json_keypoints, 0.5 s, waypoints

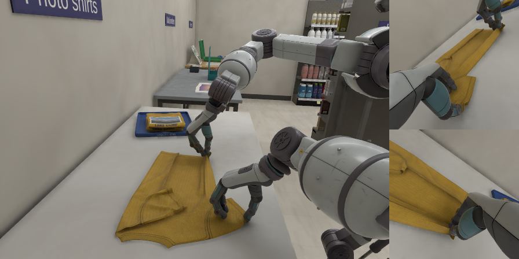R 677 -154 43, -25 1 -97, 97 -5 -25, 0, tips 20 47 154, 29 59 154, 7 60 154. L 567 182 25, 1 0 -100, -97 23 -1, 42, tips 21 -27 153, 30 -90 155, 6 -89 155. Base. Camera 643 790 494, 7 -93 -36, -100 -9 3
{"right": {"points": [707.2, -154.8, 159.5, 667.6, -153.5, 45.8, 686.9, -154.5, 40.8], "thumb": [19.8, 46.6, 154.0], "index": [29.3, 59.1, 153.7], "middle": [7.3, 60.4, 154.5]}, "left": {"points": [565.0, 181.9, 145.4, 536.4, 189.5, 25.0, 597.1, 175.3, 25.8], "thumb": [21.4, -26.6, 153.1], "index": [29.6, -89.6, 154.7], "middle": [5.6, -89.1, 154.6]}, "base": [0.0, 0.0, 0.000]}

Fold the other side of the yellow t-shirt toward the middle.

{"right": {"points": [707.1, -155.0, 159.4, 667.5, -153.6, 45.7, 686.8, -154.6, 40.7], "thumb": [24.8, 81.1, 139.4], "index": [28.5, 40.0, 144.7], "middle": [6.8, 49.8, 148.5]}, "left": {"points": [566.4, 180.9, 141.2, 538.2, 188.6, 20.9, 598.0, 174.1, 21.6], "thumb": [21.4, -26.5, 153.1], "index": [29.6, -89.1, 154.7], "middle": [5.6, -89.2, 154.7]}, "base": [-0.1, 0.2, 0.000]}
